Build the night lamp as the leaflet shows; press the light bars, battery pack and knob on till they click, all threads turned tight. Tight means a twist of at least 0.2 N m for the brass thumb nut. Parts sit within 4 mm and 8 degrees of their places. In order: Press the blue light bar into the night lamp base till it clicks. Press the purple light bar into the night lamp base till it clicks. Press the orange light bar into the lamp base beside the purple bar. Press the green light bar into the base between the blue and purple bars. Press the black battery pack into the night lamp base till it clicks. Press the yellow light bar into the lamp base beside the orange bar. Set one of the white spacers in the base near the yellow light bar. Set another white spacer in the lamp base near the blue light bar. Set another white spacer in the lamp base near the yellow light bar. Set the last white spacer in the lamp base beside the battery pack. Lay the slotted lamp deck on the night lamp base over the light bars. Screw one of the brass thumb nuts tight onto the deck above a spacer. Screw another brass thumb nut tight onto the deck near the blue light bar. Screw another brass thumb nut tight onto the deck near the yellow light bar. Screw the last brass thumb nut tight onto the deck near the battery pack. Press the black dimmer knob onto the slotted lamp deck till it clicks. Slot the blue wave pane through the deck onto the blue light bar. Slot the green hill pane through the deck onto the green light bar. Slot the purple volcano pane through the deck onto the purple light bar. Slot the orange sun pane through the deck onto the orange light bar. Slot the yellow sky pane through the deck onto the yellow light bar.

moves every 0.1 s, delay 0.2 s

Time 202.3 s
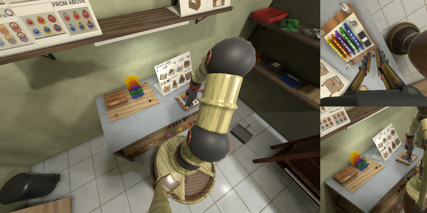C558 R559691379500600500500500400015e544542313

hold
hold
R500499498
hold
hold
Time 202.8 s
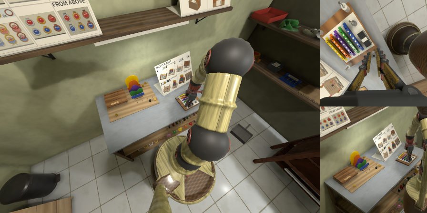C558 R559693379500600500500500400015e544543313

R499498499
R499501499
R500506499
R500511499
R500513499
R500513499
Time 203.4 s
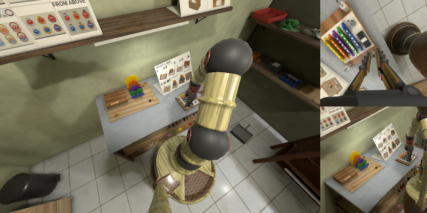C558 R559695379500600500500500400015e544544315

R500512499
R500510499
R500507499
R500504499
R500501499
